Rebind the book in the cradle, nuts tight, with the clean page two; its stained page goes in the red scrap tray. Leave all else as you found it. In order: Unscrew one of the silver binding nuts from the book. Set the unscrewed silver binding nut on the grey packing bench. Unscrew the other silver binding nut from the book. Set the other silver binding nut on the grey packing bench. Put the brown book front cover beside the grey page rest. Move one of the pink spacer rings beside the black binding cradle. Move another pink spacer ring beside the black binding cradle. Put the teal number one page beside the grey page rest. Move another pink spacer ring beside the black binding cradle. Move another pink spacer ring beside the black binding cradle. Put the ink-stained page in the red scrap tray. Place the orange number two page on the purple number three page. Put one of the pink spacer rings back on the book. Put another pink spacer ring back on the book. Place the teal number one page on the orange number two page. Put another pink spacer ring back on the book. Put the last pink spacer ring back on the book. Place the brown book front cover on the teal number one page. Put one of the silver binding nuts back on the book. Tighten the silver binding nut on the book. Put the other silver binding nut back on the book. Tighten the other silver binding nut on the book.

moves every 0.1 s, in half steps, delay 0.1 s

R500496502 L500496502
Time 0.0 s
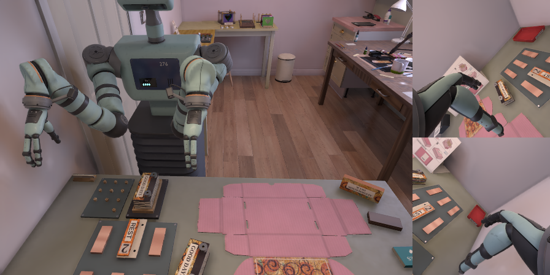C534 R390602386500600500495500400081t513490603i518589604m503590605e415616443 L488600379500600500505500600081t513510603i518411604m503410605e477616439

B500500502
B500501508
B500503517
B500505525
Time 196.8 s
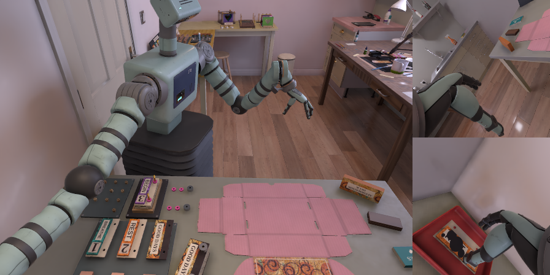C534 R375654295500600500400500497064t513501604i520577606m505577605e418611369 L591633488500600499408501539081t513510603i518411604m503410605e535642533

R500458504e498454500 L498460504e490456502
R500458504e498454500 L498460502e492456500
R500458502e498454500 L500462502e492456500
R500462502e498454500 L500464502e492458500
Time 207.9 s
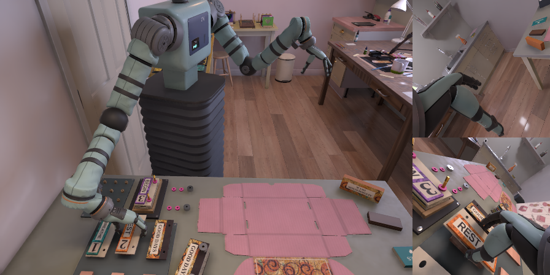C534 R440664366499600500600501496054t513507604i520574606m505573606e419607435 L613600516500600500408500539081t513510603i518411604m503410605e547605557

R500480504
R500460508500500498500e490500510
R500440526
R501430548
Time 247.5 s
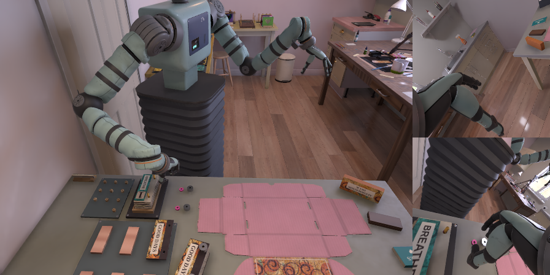C534 R466658417487599507545500589019t514517591i514560592m505537562e409595427 L613600516500600500408500539081t513510603i518411604m503410605e547605557

R530564515502438508500
R514548508500462504500t500501500
R504528506500480502500
R500510504t501502500
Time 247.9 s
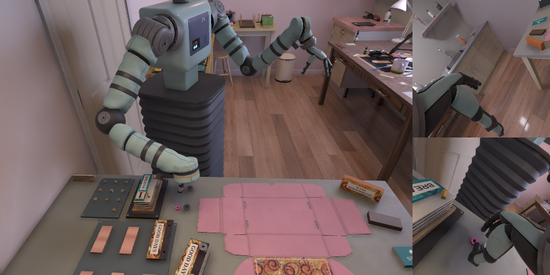C534 R472671419479598502506500600016t513518590i514558592m505537562e423602423 L613600516500600500408500539081t513510603i518411604m503410605e547605556

Rt500500499i500498499
Rt500501500i500501500
Ri500501500
Ri500501500
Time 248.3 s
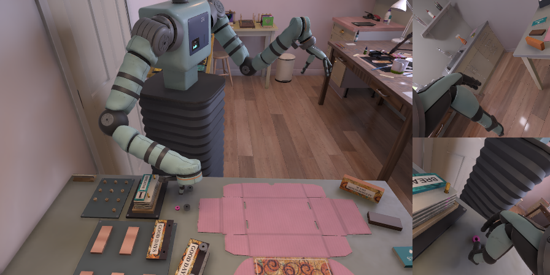C534 R472672419479598501504500600015t514520590i514558591m505537562e423602424 L613600516500600500408500539081t513510603i518411604m503410605e547605557

hold
hold
R498498502
R496498502
hold
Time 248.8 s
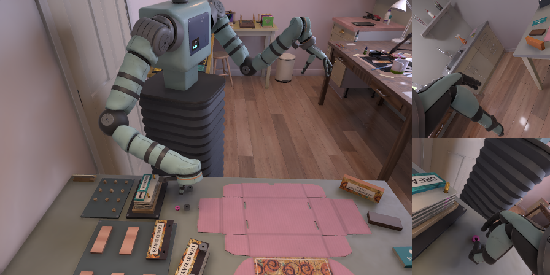C534 R472672419479598501505500600015t514520590i514558591m505537562e423602424 L613600516500600500408500539081t513510603i518411604m503410605e547605556

hold
hold
R498504502
R498510504
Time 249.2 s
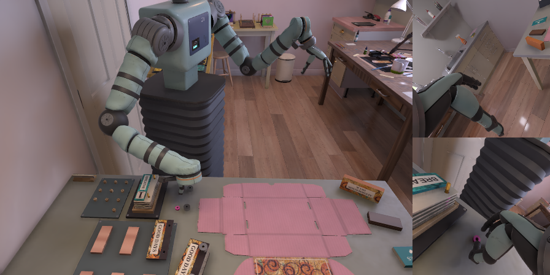C534 R472672419479598501505500600015t514520590i514558591m505537562e423602424 L613600516500600500408500539081t513510603i518411604m503410605e547605557

R500510504
R500506502
R500502502
hold
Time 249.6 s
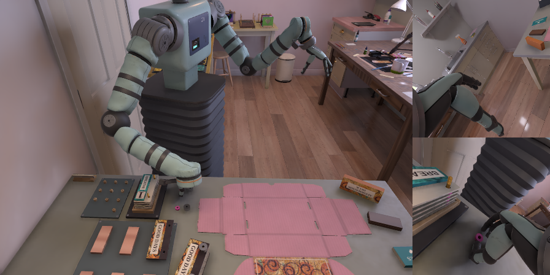C534 R472675419479598501505500600015t514520590i514558591m505537562e424603425 L613600516500600500408500539081t513510603i518411604m503410605e547605557

R498498502
Rt500503500i500498500
Rt501505500i501495500
hold
Ri501495500
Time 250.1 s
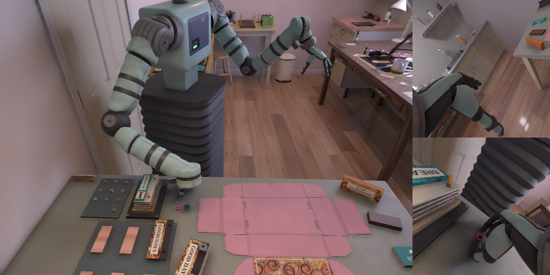C534 R472675419479598501505500600009t514524590i515555591m505537562e424603425 L613600516500600500408500539081t513510603i518411604m503410605e547605557

Ri500496500
Rt500501500i500496500
Rt500502500
Rt500503500
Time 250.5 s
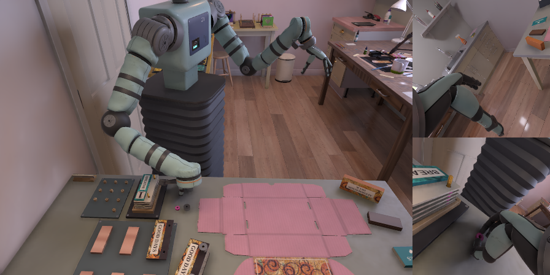C534 R472675419479598501505500600005t515526591i515551591m505537562e424603425 L613600516500600500408500539081t513510603i518411604m503410605e547605557

Rt500500499
Rt500501498i500497498m500500498
Rt500502498m500500497
Ri501496499
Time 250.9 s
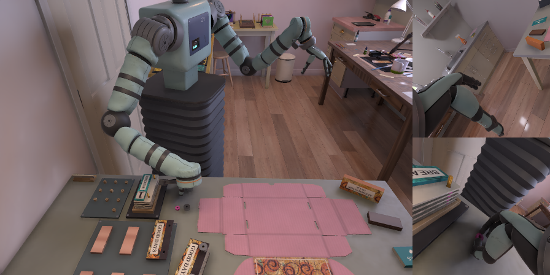C534 R472675419479598501505500600005t515526590i515550591m505537561e424603425 L613600516500600500408500539081t513510603i518411604m503410605e547605557

R500496502m500500497
R500492502
R498490502t500503500m500500497
R498486502t500504499i500496498
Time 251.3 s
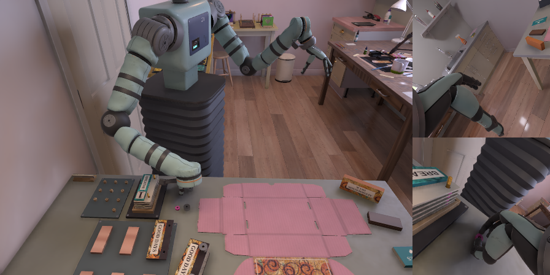C534 R472674419479598501505500600004t515526590i516549592m505537558e424603424 L613600516500600500408500539081t513510603i518411604m503410605e547605557

R500484502
R498484502m500500498
R498484504
hold
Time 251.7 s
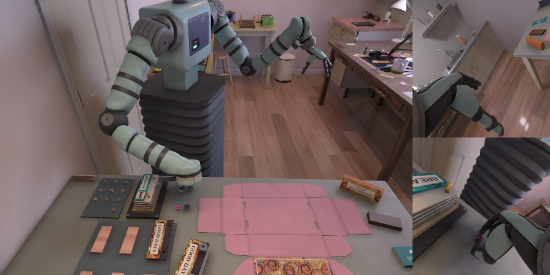C534 R472671419479598501504500600004t514526590i515549592m505537555e423601423 L613600516500600500408500539081t513510603i518411604m503410605e547605557

R500494502
hold
hold
R498480502
R498460502
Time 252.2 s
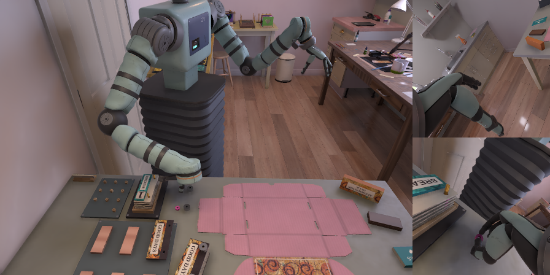C534 R472670419479598501505500600004t514526590i515549592m505537555e422600422 L613600516500600500408500539081t513510603i518411604m503410605e547605557

R496436504e478466480
R490418504e470454475
R460424505e450446487
R428444507e432444507
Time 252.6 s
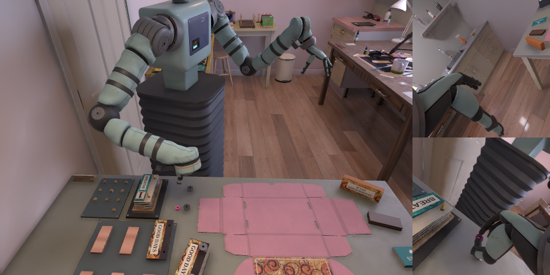C534 R470656419480598501505500600004t514526590i515549592m505537555e414591419 L613600516500600500408500539081t513510603i518411604m503410605e547605557

R408468506e428454525
R406490506e433468537
R428508507500500502500
R458516505
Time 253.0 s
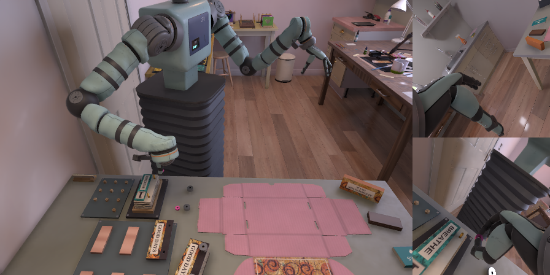C534 R451651420480598501505500600004t514526590i515549592m505537555e401584426 L613600516500600500408500539081t513510603i518411604m503410605e547606556

R482516502
R496510502
hold
hold
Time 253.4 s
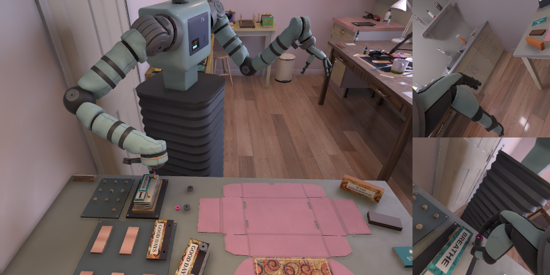C534 R448655420479598501505500600004t514526590i515549592m505537555e400585427 L613600516500600500408500539081t513510603i518411604m503410605e547605556

hold
R500500502
R500504502
R502504502
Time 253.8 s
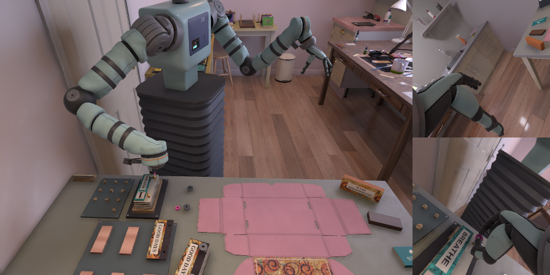C534 R448655420479598501505500600004t514526590i515549592m505537555e400585428 L613600516500600500408500539081t513510603i518411604m503410605e547605556

R502504502
R500506502t502505498m500501499
R498506502
R498506502
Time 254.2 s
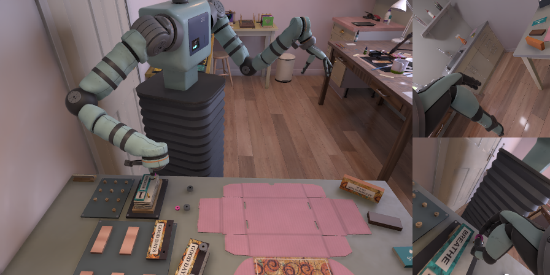C534 R448657420479598501505500600005t515526590i515549592m505537554e401586428 L613600516500600500408500539081t513510603i518411604m503410605e547605556

R498508502
R500508502
R500508502
R500504502
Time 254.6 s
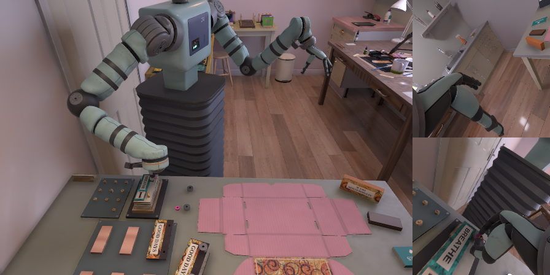C534 R448659420479598501505500600005t516526590i515549592m505538554e402588429 L613600516500600500408500539081t513510603i518411604m503410605e547605556

R500502502t500503499i501497499
Rt500501500i500499500
Rt500499500i500501500
Rt500498500i500502500
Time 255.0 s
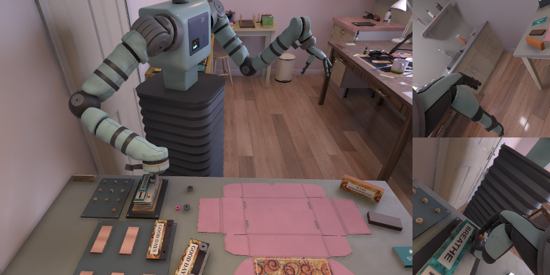C534 R448660420479598501505500600005t516526591i515549592m505538554e402589429 L613600516500600500408500539081t513510603i518411604m503410605e547605556

Rt500497500i500503500
Rt499494500i499508500m500499503
Rt499496500m500500505
Rm500500505
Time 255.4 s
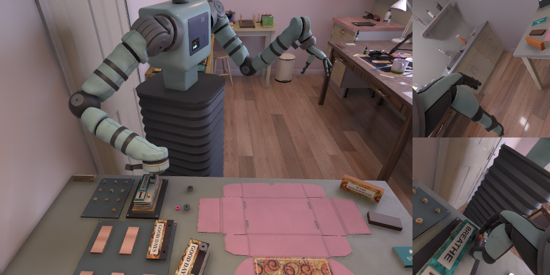C534 R448660420479598501505500600011t515522590i515554592m505537555e402589429 L613600516500600500408500539081t513510603i518411604m503410605e547605556

Rt499499500m500500505
Rm500499504
hold
hold
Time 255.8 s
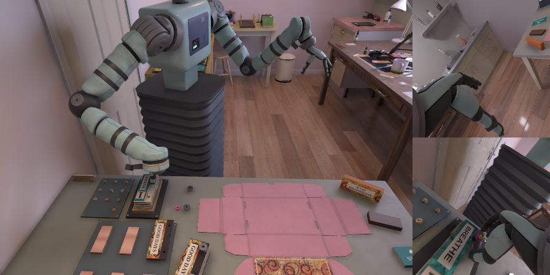C534 R448660420479598501505500600014t514520590i514558592m505536562e402589429 L613600516500600500408500539081t513510603i518411604m503410605e547605556

hold
hold
R500480504500502498500
R502464500
R518458480e508480474
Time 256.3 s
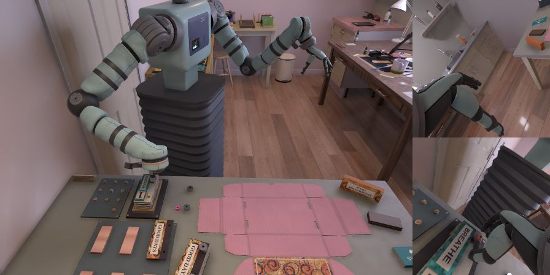C534 R448657420480598501506500600014t514520590i514558592m505536562e401586428 L613600516500600500408500539081t513510603i518411604m503410605e547605556

R539462461e531486457
R557480443e553498447
R567500433e571514449
R567522433e581530459
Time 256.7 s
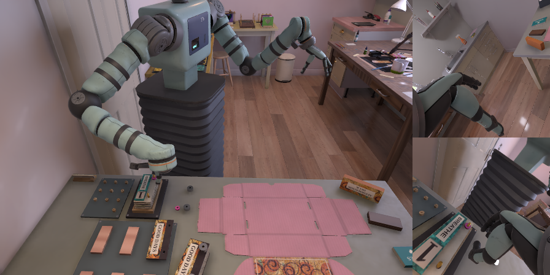C534 R459653408480598501505500600014t514520590i514558592m505536562e411586417 L613600516500600500408500539081t513510603i518411604m503410605e547605557

R561540441e584542476
R545560459
R528570475
R514560490
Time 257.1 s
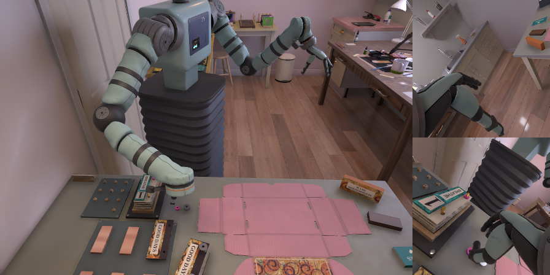C534 R470666397479598502506499600014t514520590i514558592m505536562e428596415 L613600516500600500408500539081t513510603i518411604m503410605e547605557

R504540500
R500520502
R498504502
hold
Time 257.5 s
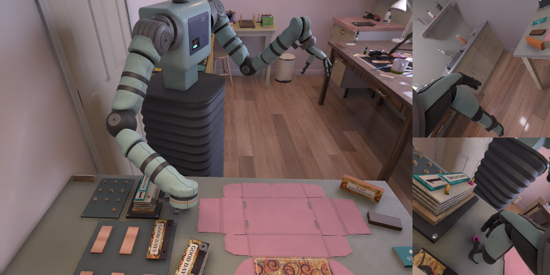C534 R470671397480598501505500600014t514520590i514558592m505536562e432599416 L613600516500600500408500539081t513510603i518411604m503410605e547605557

hold
R500506502
R500514502500498500500
R500512504
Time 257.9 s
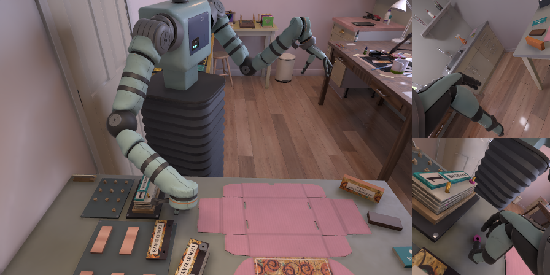C534 R470673397480598501505500600014t514520590i514558592m505536562e433600416 L613600516500600500408500539081t513510603i518411604m503410605e547605557

R500506502
R500502502
R498500502
hold
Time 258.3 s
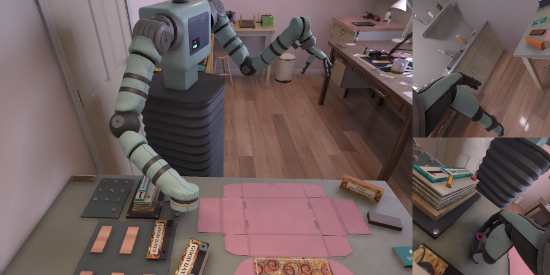C534 R470675397480598501505500600014t514520590i514558592m505536562e434601417 L613600516500600500408500539081t513510603i518411604m503410605e547605557

hold
Rt500503500i500497500
Rt500505500i500495500
hold
Ri500495500
Rt500502500i500495500
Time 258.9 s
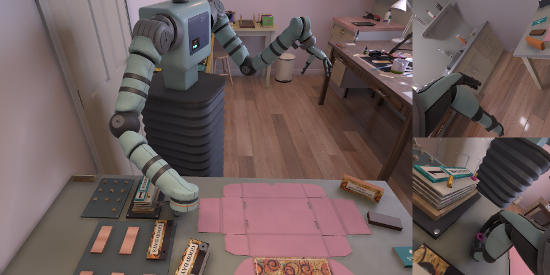C534 R470675397480598501505500600008t514524590i515554592m505536562e434601417 L613600516500600500408500539081t513510603i518411604m503410605e547605557

Rt500502500
Rt500502500i500498500
Rt500499499i500499499
Rt501501499i501496498m500500498
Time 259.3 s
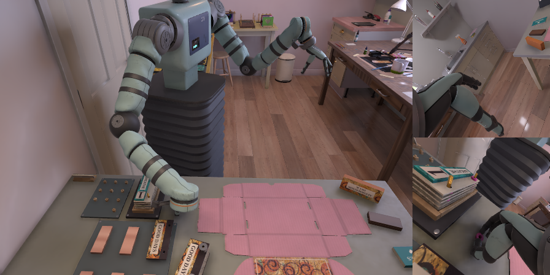C534 R470675397480598501505500600005t514526591i515550592m505536562e434601417 L613600516500600500408500539081t513510603i518411604m503410605e547605557

Rm500500497
Rt501503499
Rt500504499i500497499m500500497
Rm500500497
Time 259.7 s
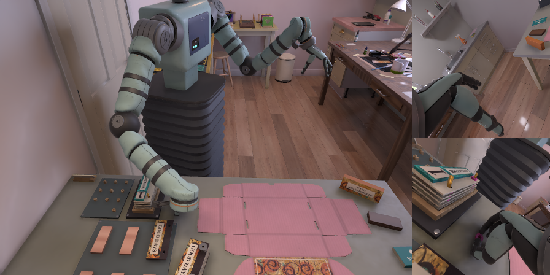C534 R470675397480598501505500600005t515525590i516549591m505536559e434601417 L613600516500600500408500539081t513510603i518411604m503410605e547605557

R500492502
R500488502i501496499m500500497
R498486502
R498484502
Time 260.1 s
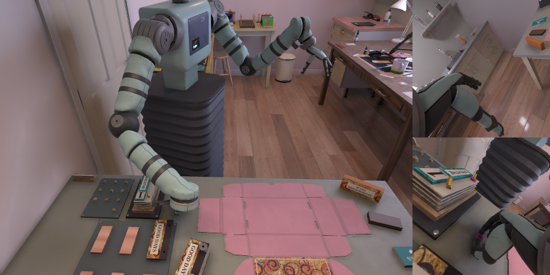C534 R470674397480598501505500600004t515526590i515549592m505536556e433600416 L613600516500600500408500539081t513510603i518411604m503410605e547605557

R500484502
R500484504t500504498m500501499
hold
hold
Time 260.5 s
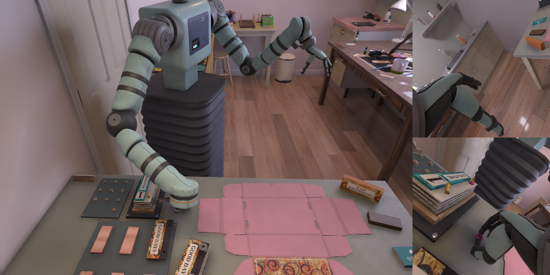C534 R470671397480598501504500600005t515526590i516549592m505537555e432599416 L613600516500600500408500539081t513510603i518411604m503410605e547605557

hold
R498480502500502502500
R498460502
R498436502
